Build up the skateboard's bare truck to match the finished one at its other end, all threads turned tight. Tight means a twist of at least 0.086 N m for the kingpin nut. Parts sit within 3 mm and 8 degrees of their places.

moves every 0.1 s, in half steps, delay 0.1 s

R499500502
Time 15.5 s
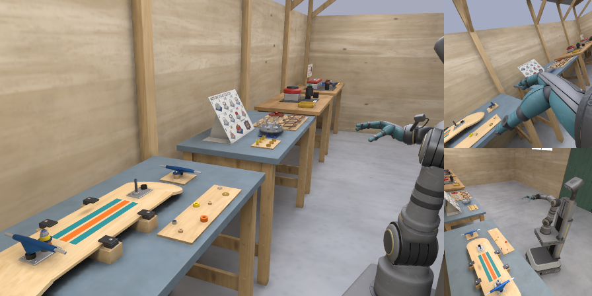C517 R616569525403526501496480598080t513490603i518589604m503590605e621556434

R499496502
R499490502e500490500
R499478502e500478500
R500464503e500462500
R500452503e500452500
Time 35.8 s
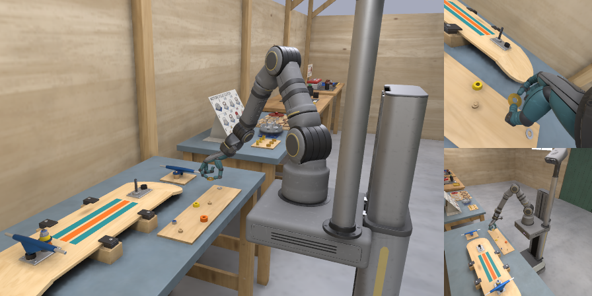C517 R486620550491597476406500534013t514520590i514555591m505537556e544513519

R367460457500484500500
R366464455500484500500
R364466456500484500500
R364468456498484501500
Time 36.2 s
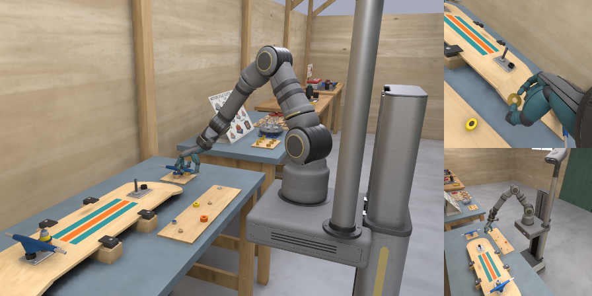C517 R465614543494597475403501525013t514521591i514556591m505537557e537513515

R364470456499484503500
R363472455499482503500
R365476454501482502500
R373486456500484500500t500502498i500496499
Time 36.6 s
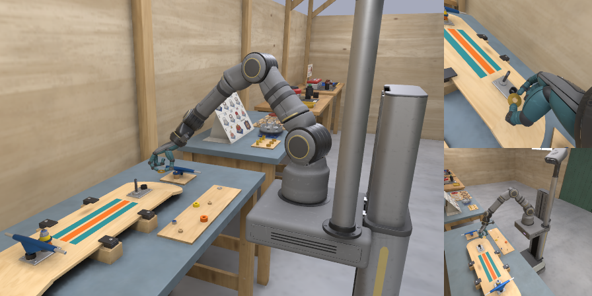C517 R443609536496597474401500515013t514521591i514556591m505537557e526518513

R385498461500486500500t501503498i501495499m500500499
R411510471
R439518481501494502500m500500498
R467514491t500503499
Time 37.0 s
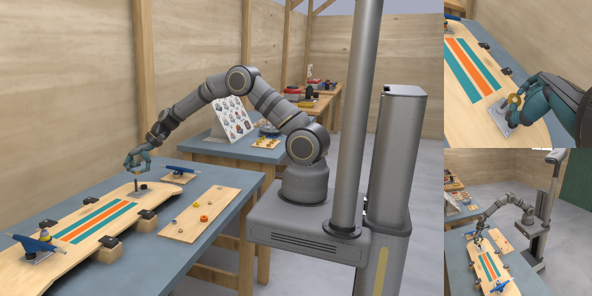C517 R425609530499597474400501508012t515521591i515556592m506537556e514527511

Rt499502499i500496498
R496502500t499501499m500500501
hold
hold
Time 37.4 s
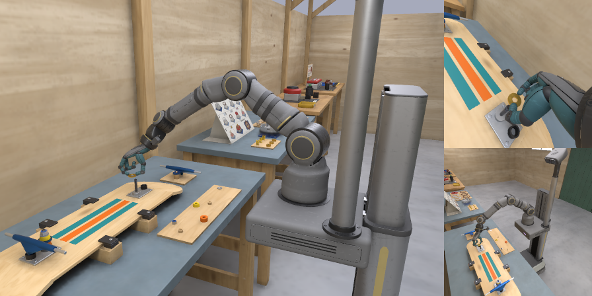C517 R422610529498597474400500507013t514521591i514556592m506537555e512530511

Rm500500501
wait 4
R501498502
hold
hold
R504502500
R511506499
R514508497
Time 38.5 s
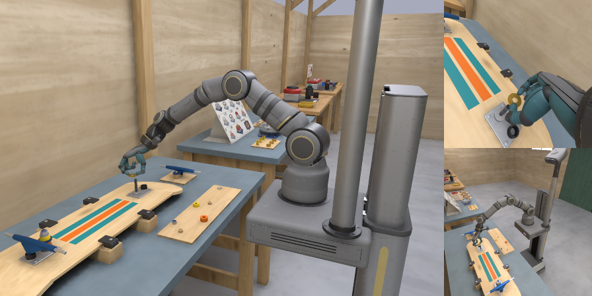C517 R422610529498597474400500507013t514521591i514556592m505537557e512530511

R514510497
R510506497
R506504499
hold
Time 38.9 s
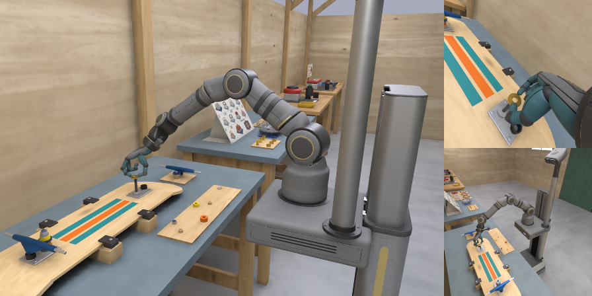C517 R424612529498597474400500507013t514521591i514556592m505537557e513529512

hold
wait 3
R500506500
R500514500
R500526500
